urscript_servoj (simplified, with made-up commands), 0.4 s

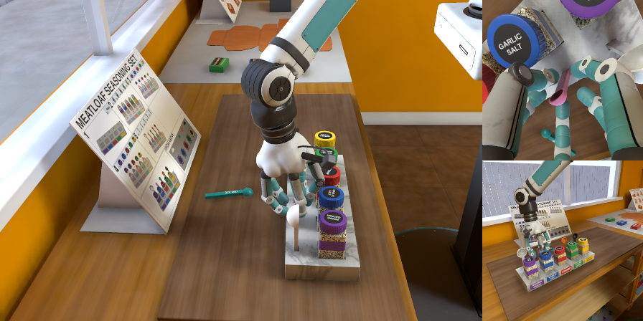R joints -40 62 68 7 60 37, 526 421 102, -20 -2 -98, 98 -4 -20, 34, tips 0 -20 147, 28 -9 148, 15 22 149, -17 23 149, -28 -9 149. Torso joints 756. Base. Camera 545 1164 660, 9 -84 -53, -100 -8 -4
servoj([-0.6894, 1.0767, 1.1803, 0.1252, 1.0554, 0.6510])
rq_move(200)
set_thumb([0.000, -0.020, 0.147])
set_index([0.028, -0.009, 0.148])
set_middle([0.015, 0.022, 0.149])
set_ring([-0.017, 0.023, 0.149])
set_little([-0.028, -0.009, 0.149])
set_torso([0.756])
set_base([0.000, 0.000, 0.0000])

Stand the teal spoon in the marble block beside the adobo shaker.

servoj([-0.6901, 1.0613, 1.1850, 0.1246, 1.0659, 0.6531])
rq_move(198)
set_index([0.027, -0.009, 0.146])
set_middle([0.017, 0.023, 0.146])
set_ring([-0.016, 0.023, 0.147])
set_little([-0.028, -0.009, 0.147])
set_base([0.000, 0.000, -0.0001])
